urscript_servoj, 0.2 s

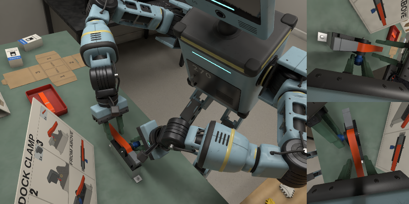R joints 142 29 -119 93 -62 54 152, 557 -88 95, 5 33 -94, 99 -17 -1, 36. L joints 118 30 -93 98 100 -50 57, 530 -11 87, 6 -62 -78, -14 -78 61, 20. Torso joints 355. Base. Camera 910 318 772, -58 -43 -69, -68 73 11
servoj([2.4703, 0.4994, -2.0762, 1.6309, -1.0843, 0.9360, 2.6597]) # right
rq_move(172) # right
servoj([2.0630, 0.5224, -1.6204, 1.7136, 1.7451, -0.8643, 0.9896]) # left
rq_move(208) # left
set_torso([0.355])
set_base([0.000, 0.000, 0.0000])

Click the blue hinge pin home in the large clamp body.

rq_move(139) # right
rq_move(138) # left
